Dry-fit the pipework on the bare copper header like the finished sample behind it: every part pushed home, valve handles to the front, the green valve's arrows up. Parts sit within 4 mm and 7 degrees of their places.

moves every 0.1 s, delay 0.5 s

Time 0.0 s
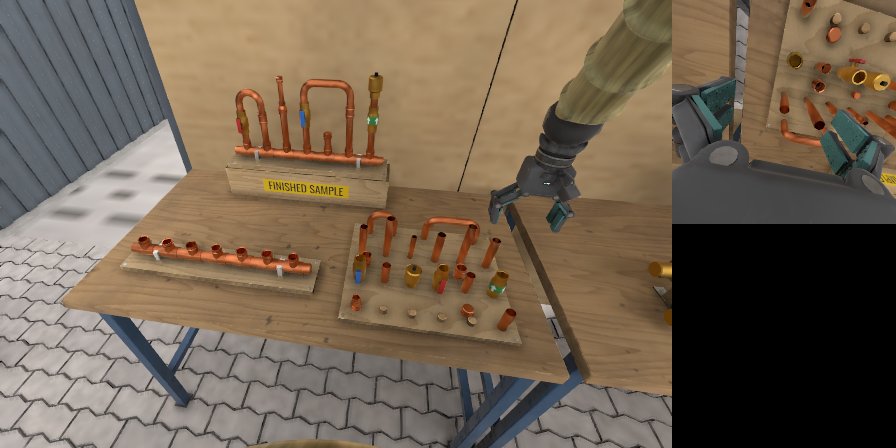C540 R600613386500600500403500523112e558476305 E513541

hold
E509501
E530502
E562504
E595506
E623508
E642509
E648510
E643509
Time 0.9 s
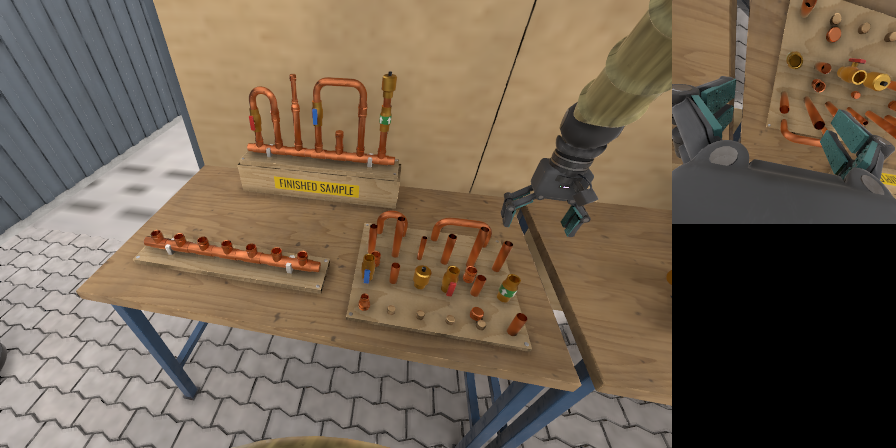C540 R610612379500600500404500529112e563475300 E517541

E625508
E597506
E561504
hold
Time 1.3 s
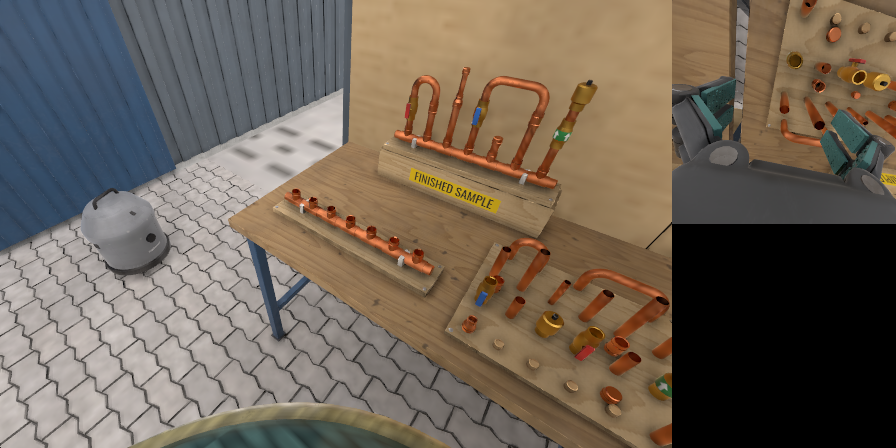C542 R667612303500600500432500573112e587475258 E546543

hold
hold
hold
hold
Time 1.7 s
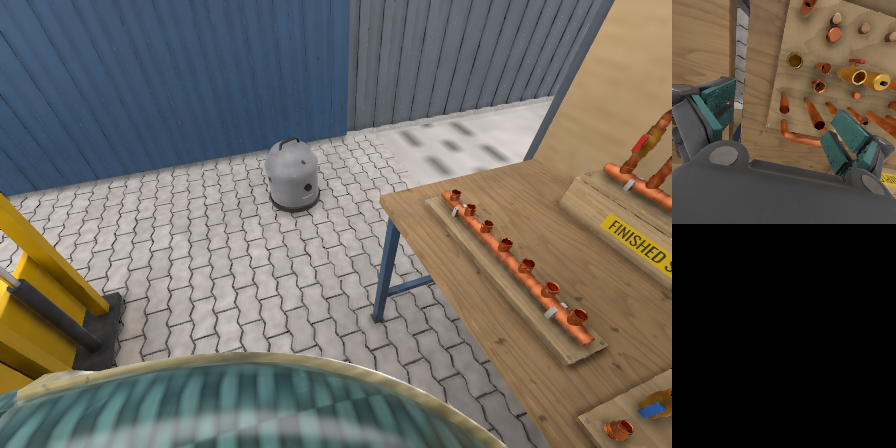C544 R679611208500600500477500597112e587474209 E576545

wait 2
B500500497
B500500490
B500500482
B500500474
R499500499 B500500466
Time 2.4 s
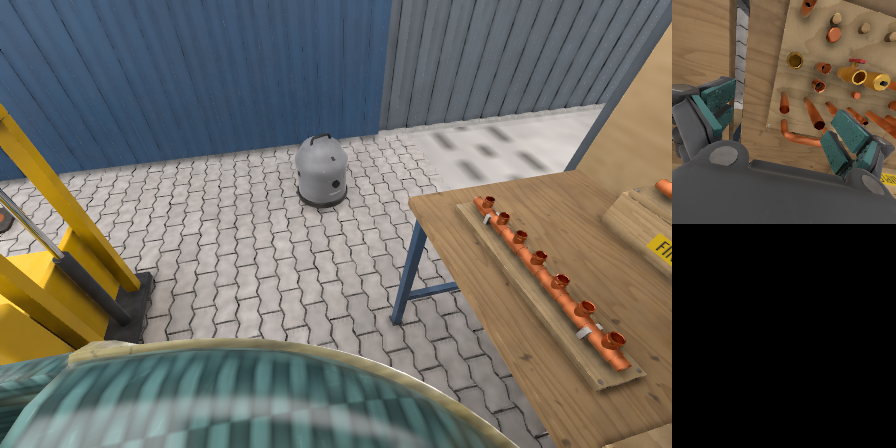C545 R676611196500600500484500599112e585474202 E580545

R499500499 B500500458
B500500451
R500499499 B500500445
R500499499 B500500439
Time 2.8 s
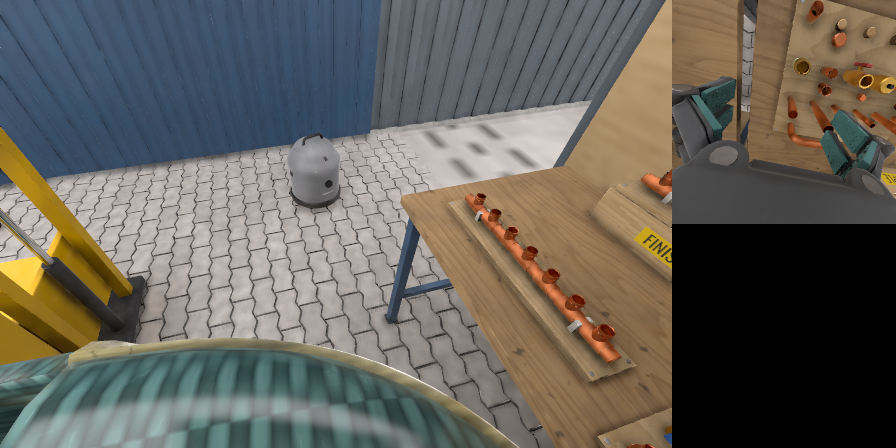C545 R676611196500600500484500599112e586474203 E580545

B500500434
R499500499 B500500429
B500500425
B500500421
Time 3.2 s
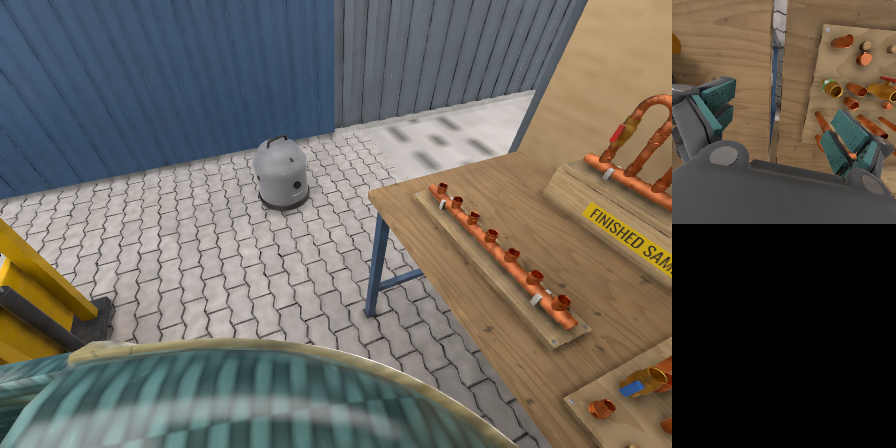C545 R676611195500600500484500599112e585474202 E580545

B500500419
B500500417
B500500416
B500500416
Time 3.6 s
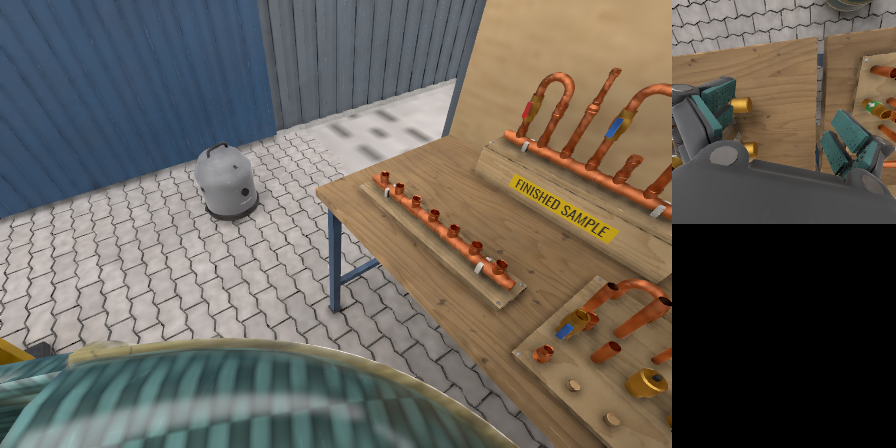C545 R676611195500600500484500599112e585474202 E580545

B500500417
B500500419
B500500421
B500500424
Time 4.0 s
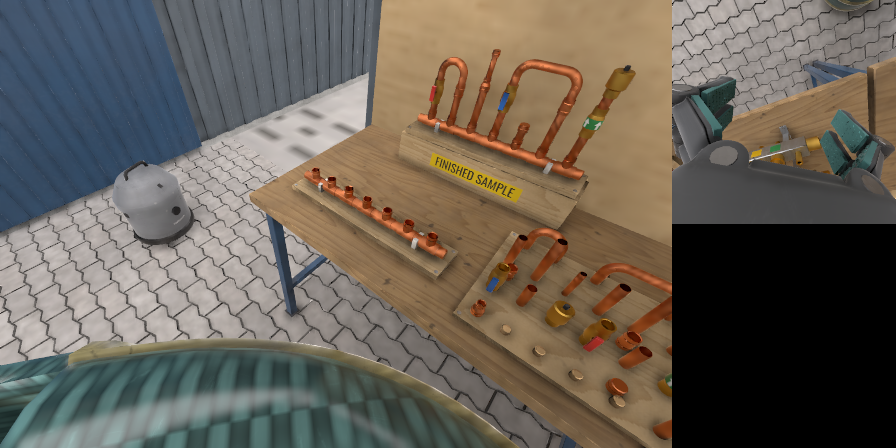C545 R676611195500600500484500599112e585474202 E580545

B500500428
B500500433
B500500438
B500500444
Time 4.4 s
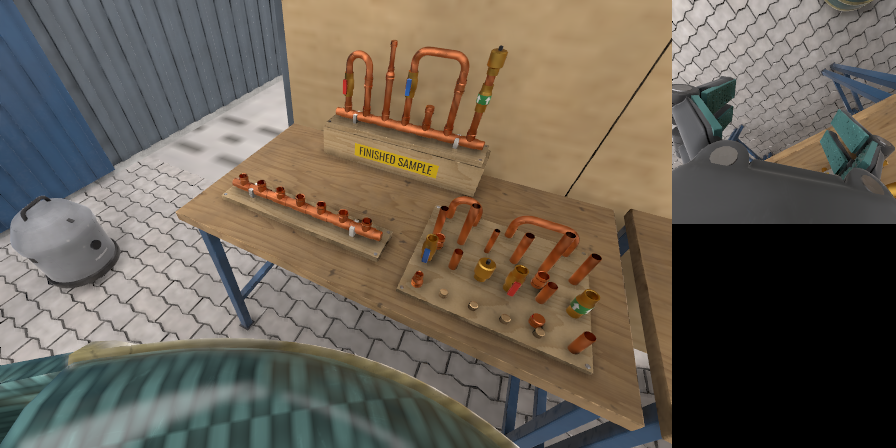C545 R676611195500600500484500599112e586474205 E580545

R500499501 B500500451
B500500458
R500500502 B500500465
B500500473
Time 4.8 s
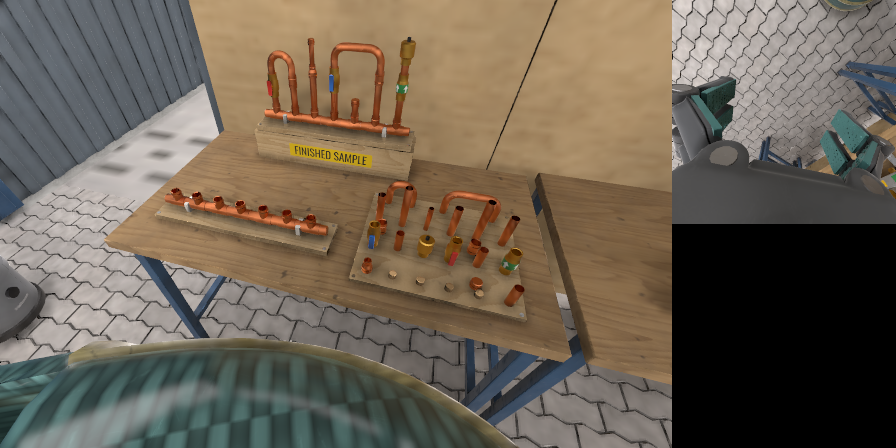C545 R676611195500600500484500599112e585474202 E580545

B500500481
B500500489
R500499502 B499500496
B493500500
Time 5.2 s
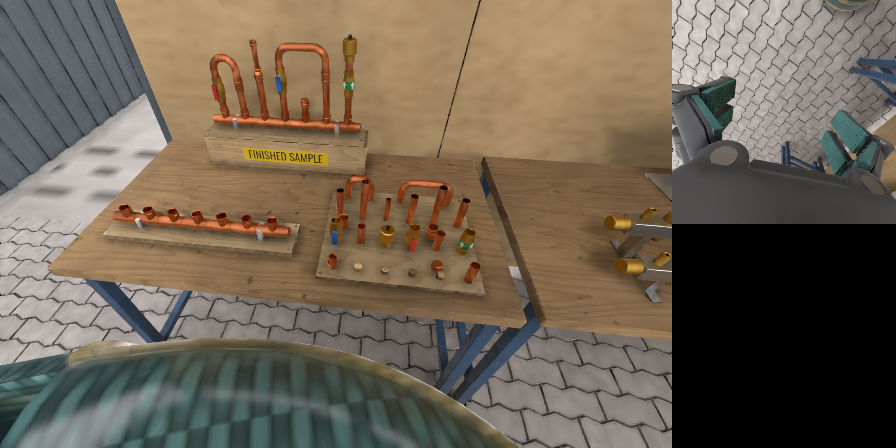C545 R676611195500600500484500599112e586474203 E580545

B483500500
B473500500
B465500500
B457500501
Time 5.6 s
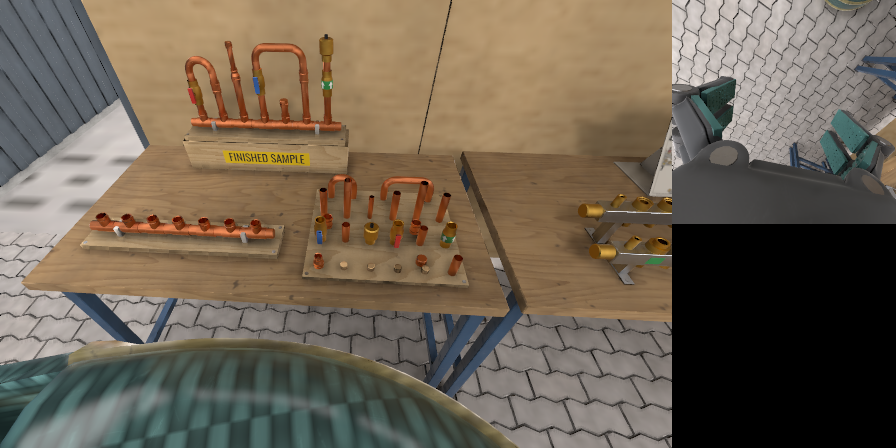C545 R676611195500600500484500599112e585474202 E580545

B449500501
B442500500
B437500500
R499499500 B433500500
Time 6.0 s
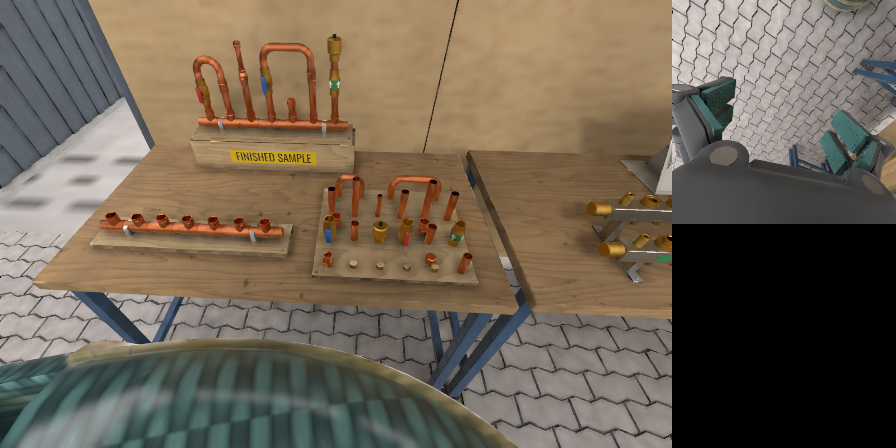C545 R676611196500600500484500599112e587474203 E580545

B431500500
B430500500
B431500500
B433500500
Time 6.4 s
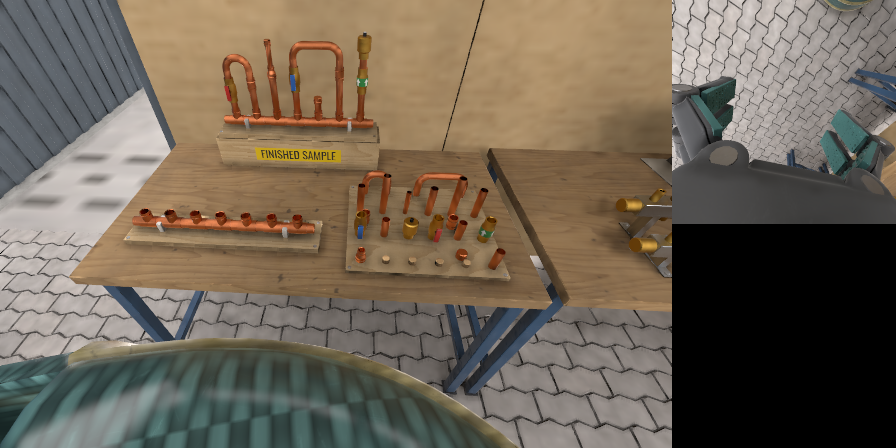C545 R676611196500600500484500599112e585474202 E580545

B437500500
B442500500
B448500500
B455500500
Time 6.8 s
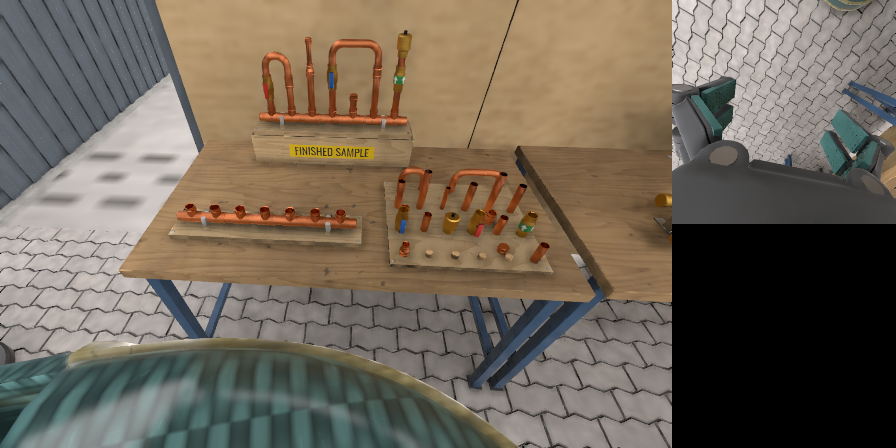C545 R676611196500600500484500599112e586474202 E580545

B464500500
B473500500
B482500500
hold
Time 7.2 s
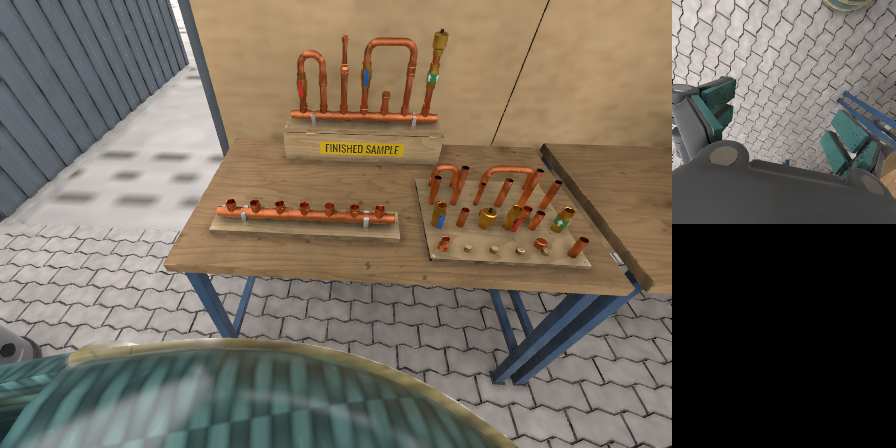C545 R676611196500600500484500599112e588474203 E580545

B499500504
B500500510
B500500518
B501500526
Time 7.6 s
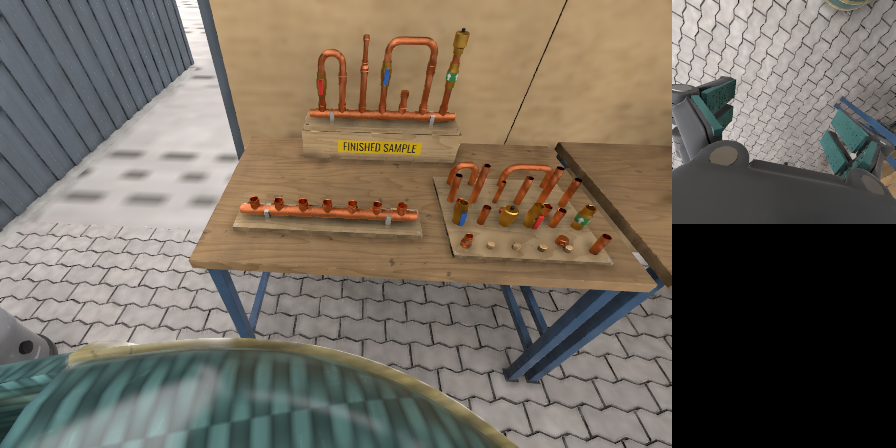C545 R676611196500600500484500599112e586474202 E580545

R500499502 B501500534
R501501502 B500500542
B500500549
R499499501 B500500555
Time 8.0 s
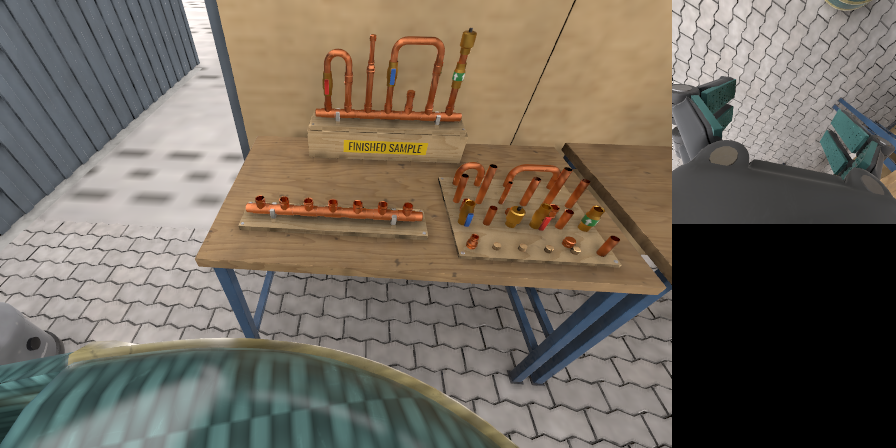C545 R676612196500600500484500599112e585474202 E580545

B500500561
R500500501 B500500566
B500500571
R499499502 B500500575
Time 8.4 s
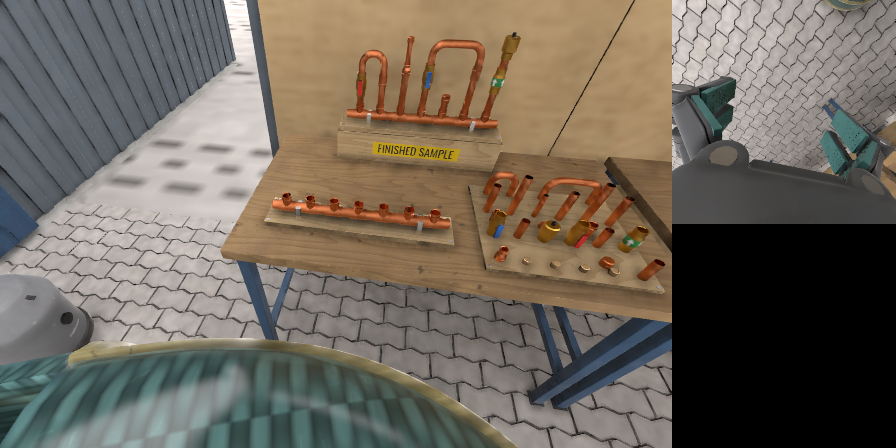C545 R676611196500600500484500599112e585474201 E580545

B500500578
R500500501 B500500581
B500500583
B500500584
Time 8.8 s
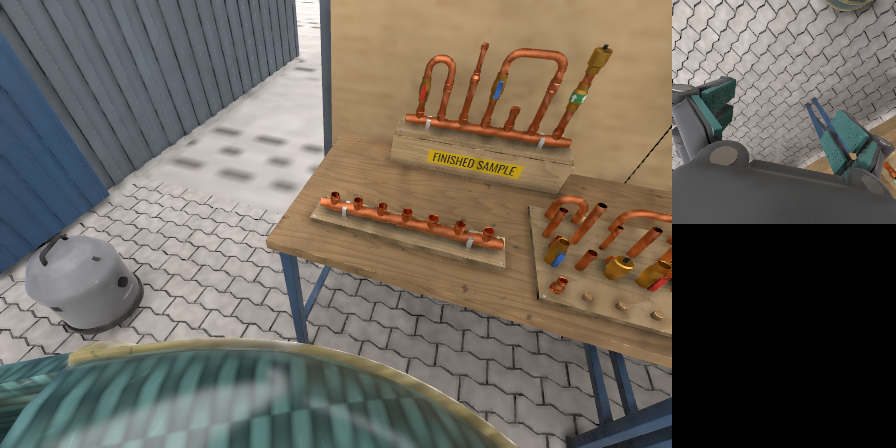C545 R676611196500600500484500599112e584474200 E580545

B500500584
B500500583
B500500582
B500500580
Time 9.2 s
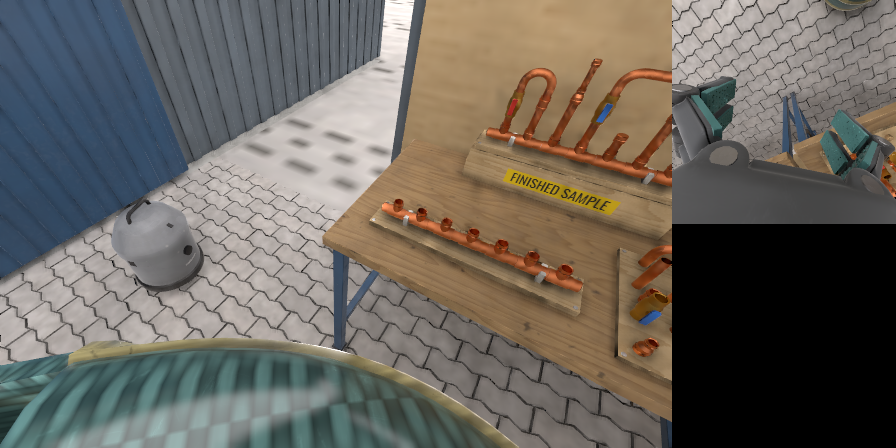C545 R676611196500600500484500599112e584474200 E580545

B500500578
B500500574
B500500570
B500500565
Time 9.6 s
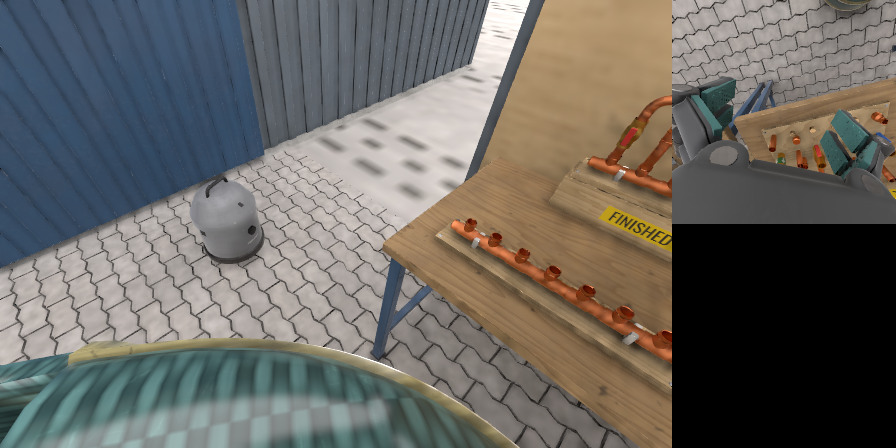C545 R676611196500600500484500599112e584474200 E580545

B500500559
R500500499 B500500553
B500500546
B500500539
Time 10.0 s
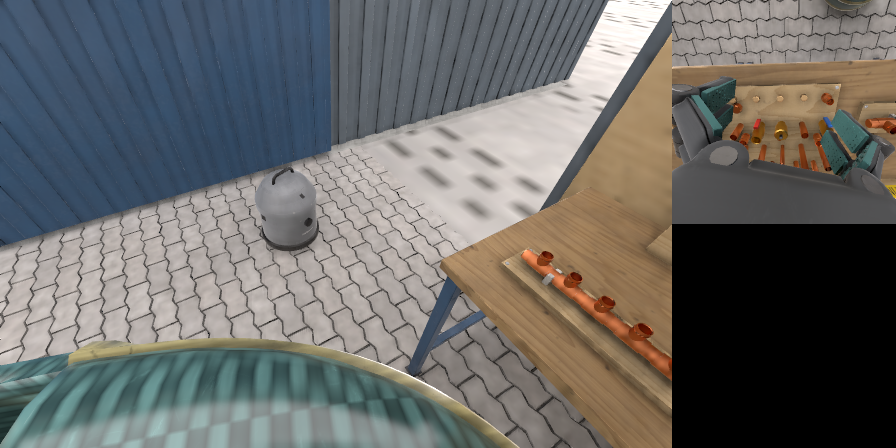C545 R676611196500600500484500599112e584474200 E580545

R499499499 B500500532
B500500525
B500500517
R500500498 B500500508
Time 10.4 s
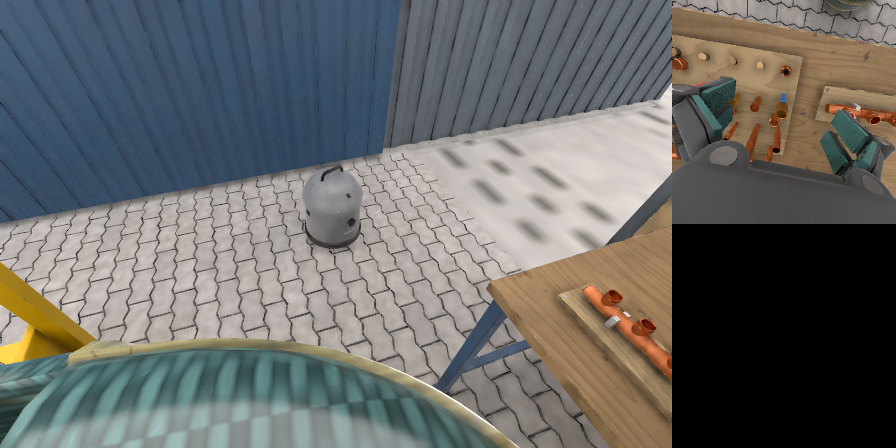C545 R676611196500600500484500599112e585474201 E580545

hold
R499500499
hold
hold
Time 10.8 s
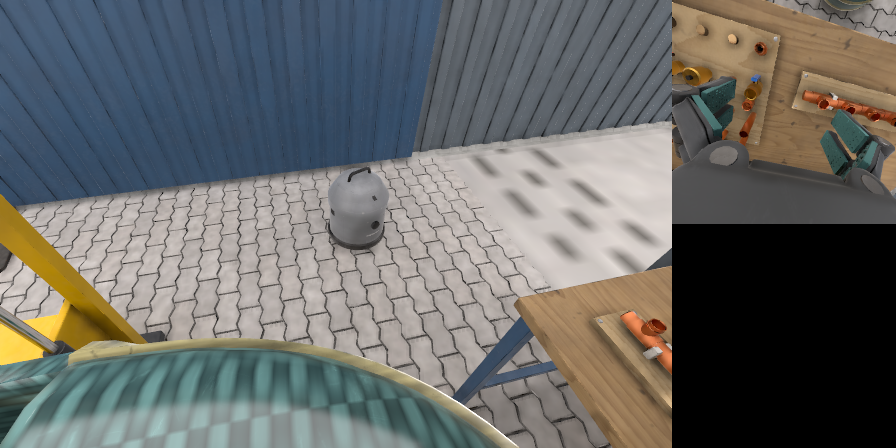C545 R676611196500600500484500599112e585474202 E580545

hold
hold
E497500
E484499
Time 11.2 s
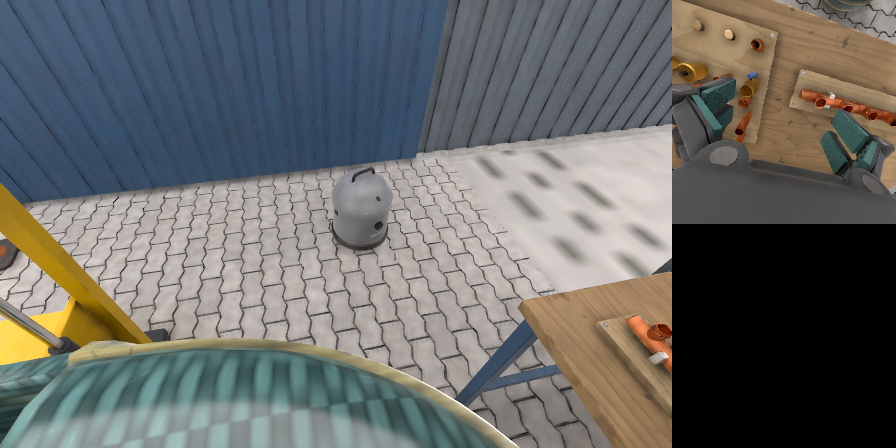C545 R676611196500600500484500599112e585474202 E580545

E461497
E431494
E400491
E374489
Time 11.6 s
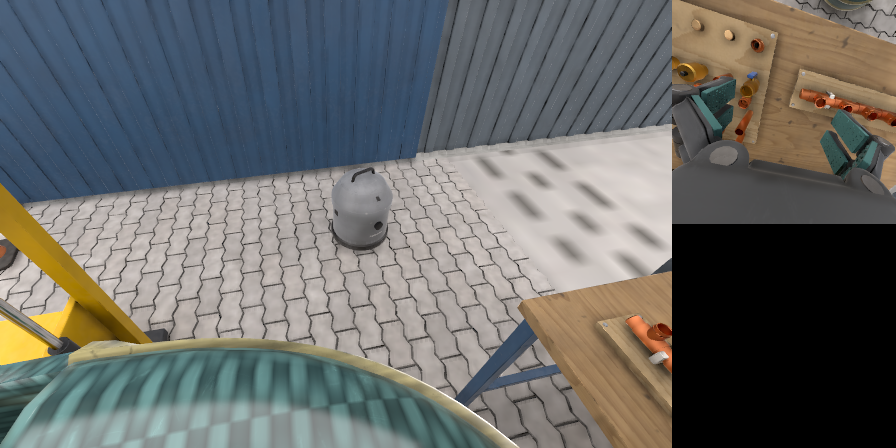C545 R676611196500600500483500599112e585474202 E580545

E353488
E340487
E335486
E339486
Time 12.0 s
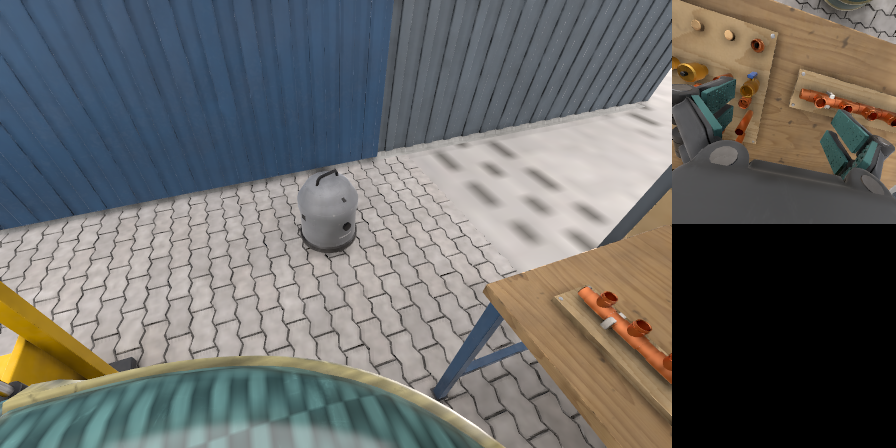C544 R680612230500600500466500594112e590474219 E569544

E350487
E369489
E395491
E427494
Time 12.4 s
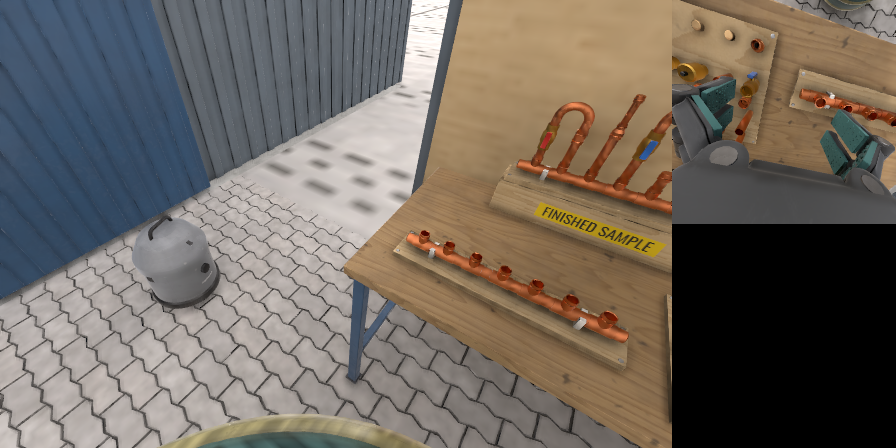C540 R637613352500600500412500548112e575475285 E528541

E459496
hold
hold
hold
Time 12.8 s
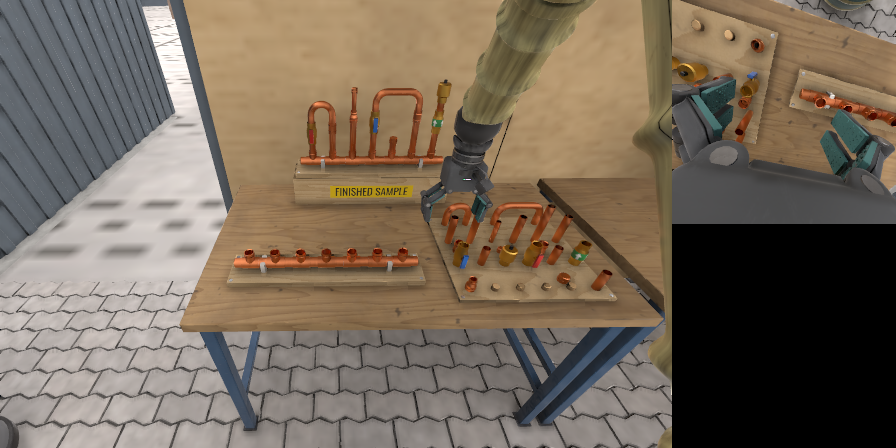C537 R546613411500600500400500491112e532476321 E494538

hold
hold
hold
R506504503500500500460
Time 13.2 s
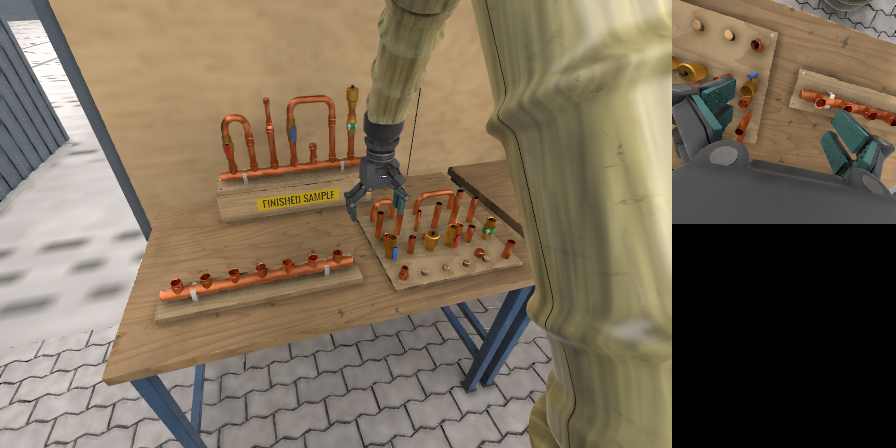C537 R521614416500600500403500477112e520477325 E486537

R513510507500500500460
R522517512500499500460
R529522516500499500460
R534524518500499500468
R536525519
R536526519501499500500
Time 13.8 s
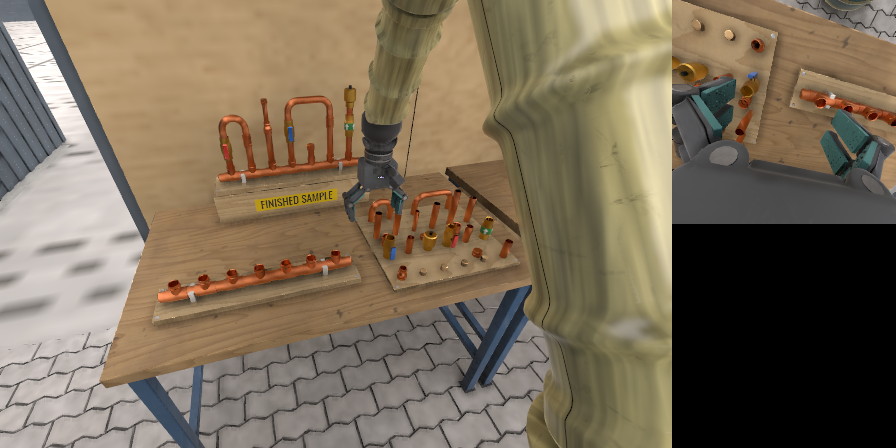C537 R522615417500600500403500477104e522478328 E486537

R535526519501499500500
R531526516
R525525513500499500500
R516520509
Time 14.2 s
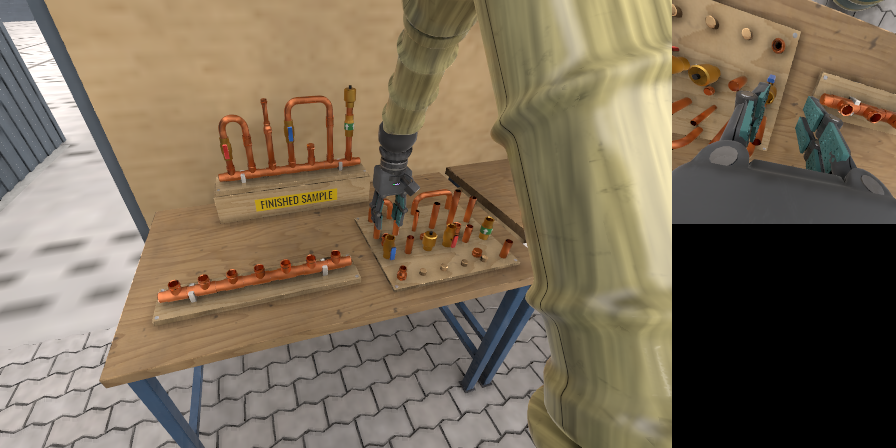C537 R533623423500600500403500475038e528483335 E486537

R509514504
R503507501
hold
hold
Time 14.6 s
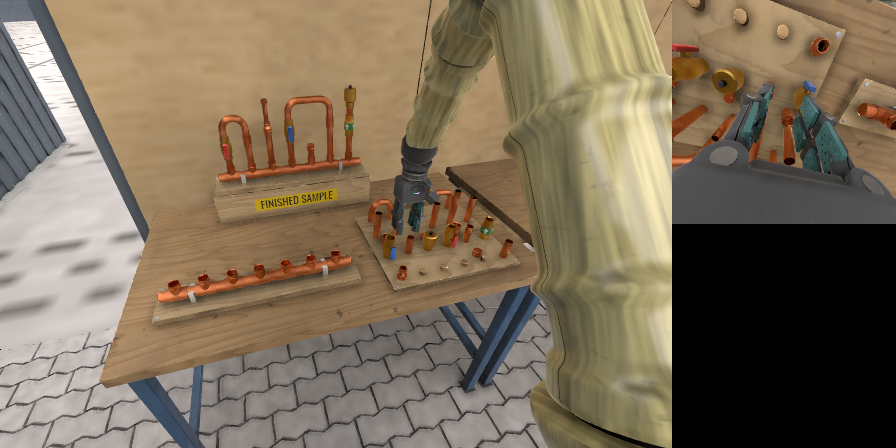C537 R548635431500600500403500474039e539491346 E486537

hold
hold
R499499500
hold
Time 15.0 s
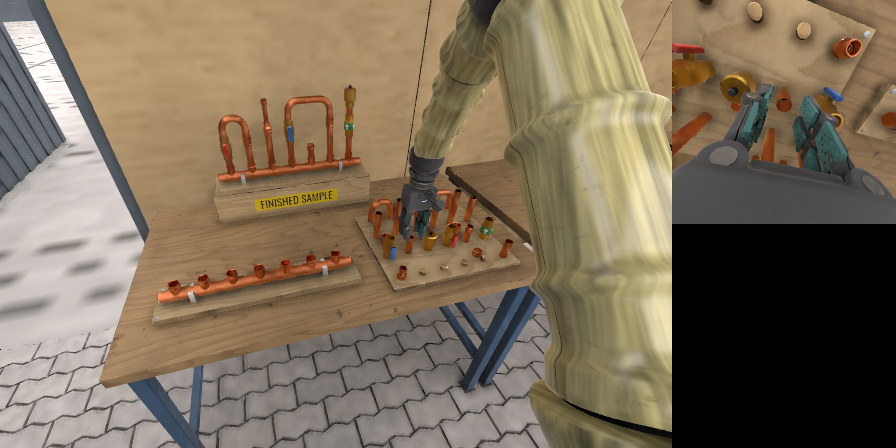C537 R553641433500600499404500474039e543496350 E486537

hold
R499499500
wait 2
R500508499
R500517498
R500523499
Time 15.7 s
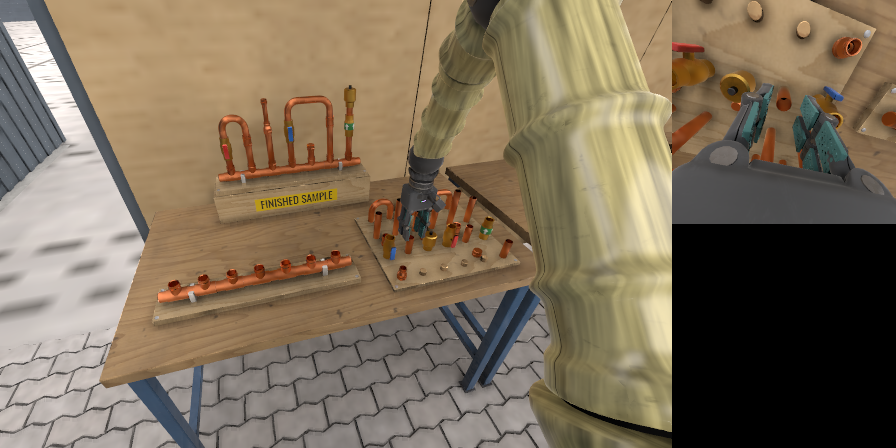C537 R552641433500600500404500474039e542496350 E486537

R500523500
R500518500
R500512499
hold
hold
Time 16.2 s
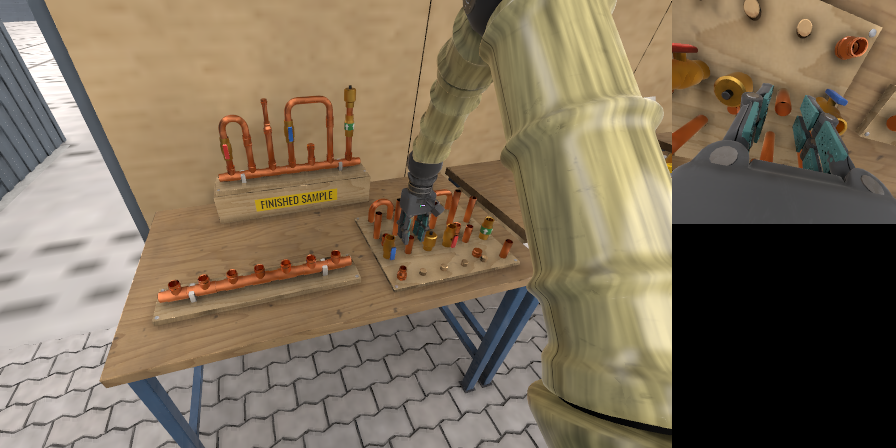C537 R552646433500600500404500474039e543498352 E486537

R499499500501500500462
hold
hold
hold
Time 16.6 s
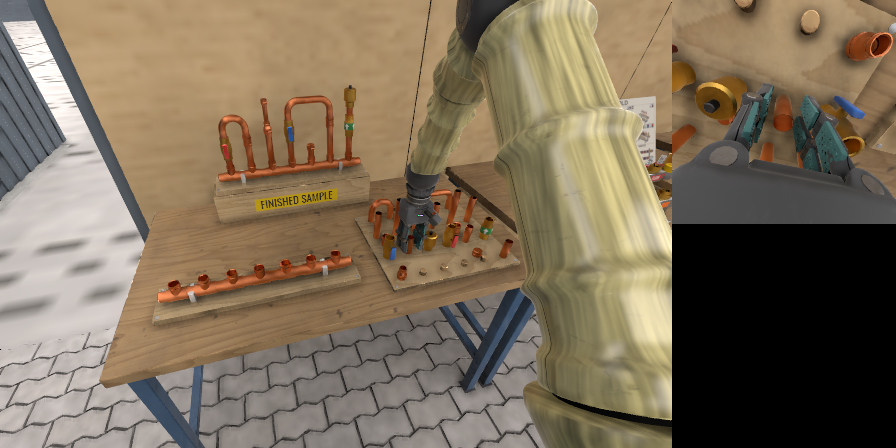C537 R552653433500600499404500474039e543503355 E486537

R500500499
hold
R500499499
R500493500
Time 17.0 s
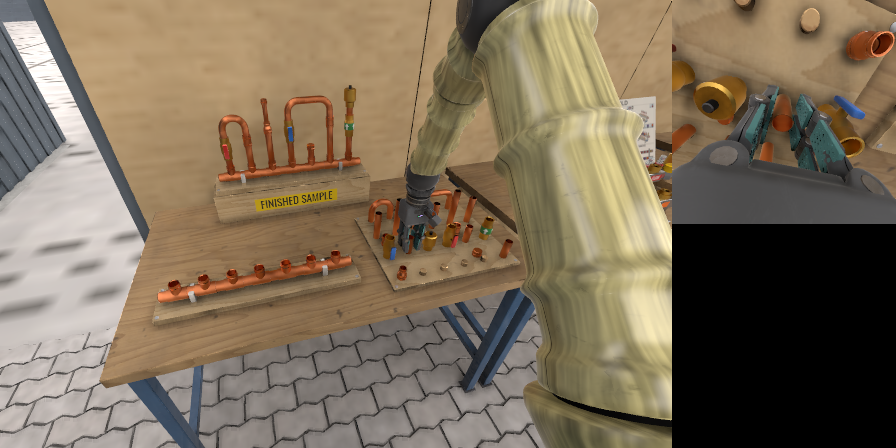C537 R552653433500600500404500474019e543503355 E486537

R500485500e494492494
R499476500e493488490
R498471499e496484487
R493466497e494481484
R486464496e489479482
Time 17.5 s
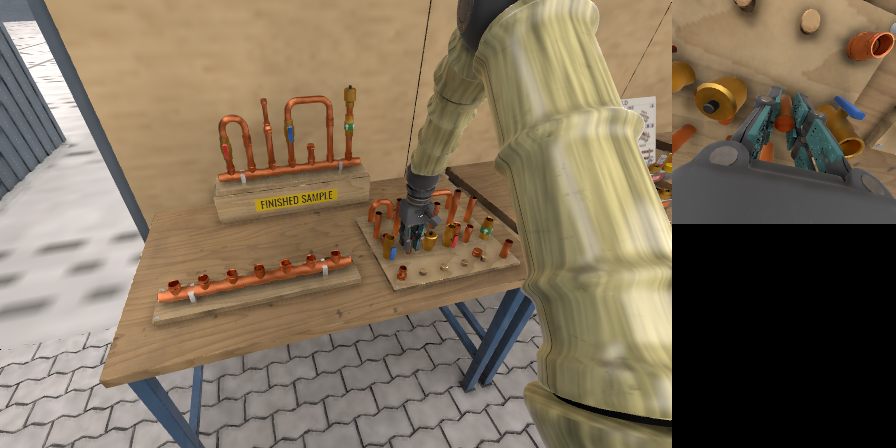C537 R552653433500600500404500474018e543503355 E486537

R471470491e480482482
R457479487499500499500e473485483
R449489485e467490485
R446495485e466494487
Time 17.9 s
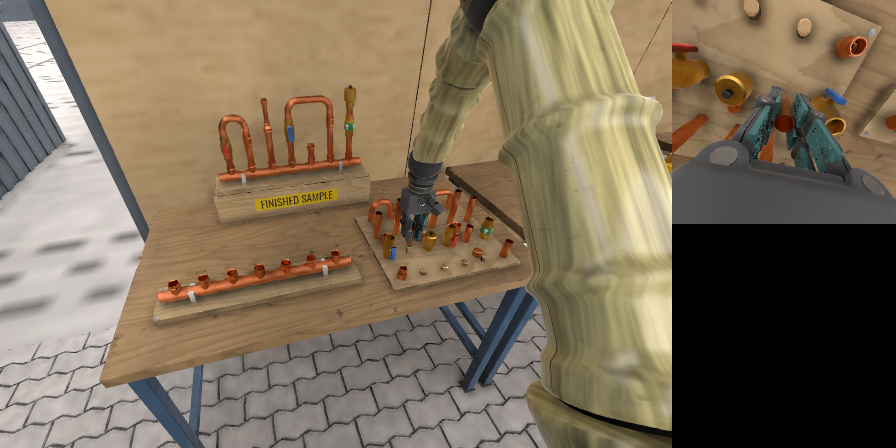C537 R552642433500600501404500474018e541498351 E486537

R445499484e466496487
R446499484e466497487
R446499484e467498487
R445499484e467499486
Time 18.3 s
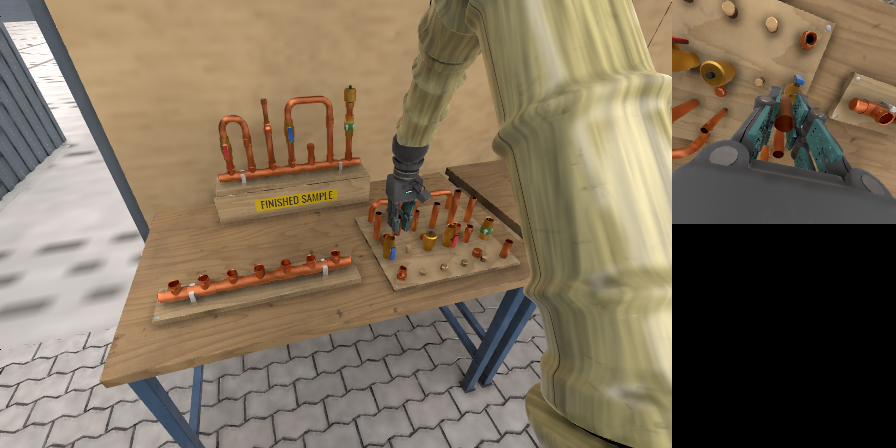C537 R538631429501600500404501474018e533489343 E486537

R445498485e467500485
R445498484e468501485
R446498484e471501485
R446499484e481501489
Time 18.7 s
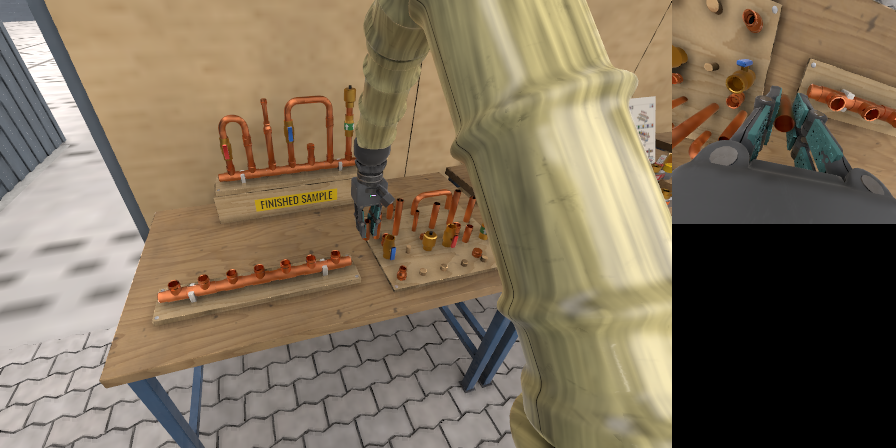C537 R511630422501600500404501474018e514487336 E486537

R446499485e491500494
R446500485e498500499
R446499484e497502500
R445499484e496503501
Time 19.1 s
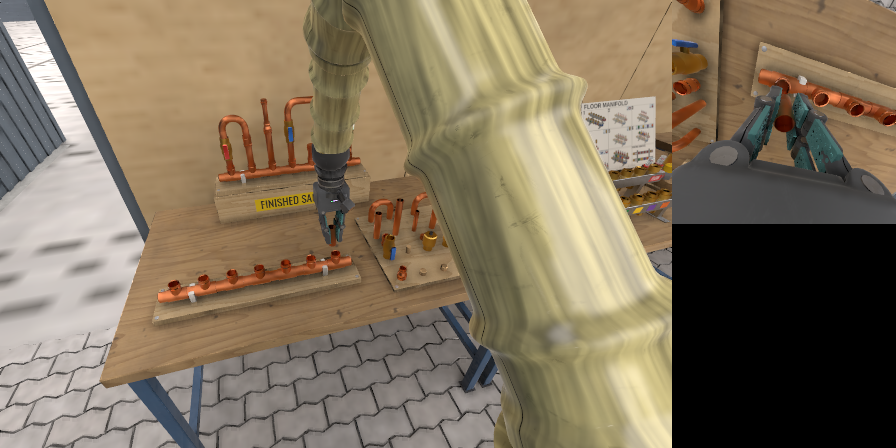C537 R491630416501600500404501474018e503487331 E486537

R445499484e499505505
R446499485e499507507
R446499485e495509506
R446498484e495510509
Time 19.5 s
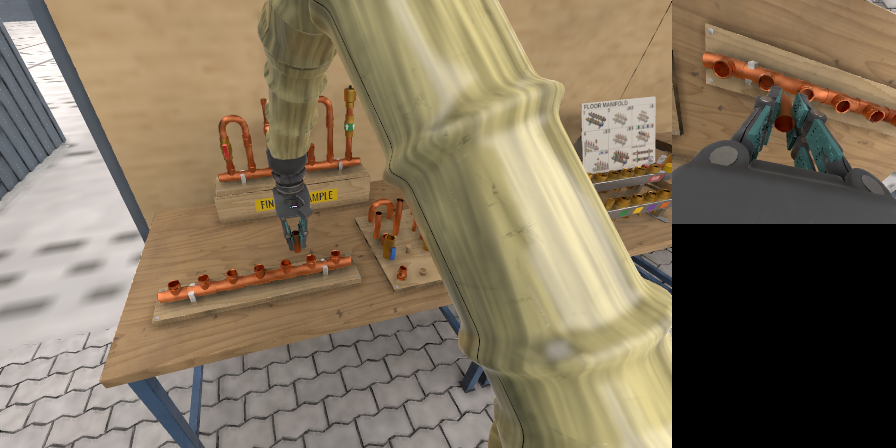C537 R467629409501600500404501474018e496488328 E486537

R445499483e492512509
R446499485e491515510
R446500484e493519513
R446499484e493521515
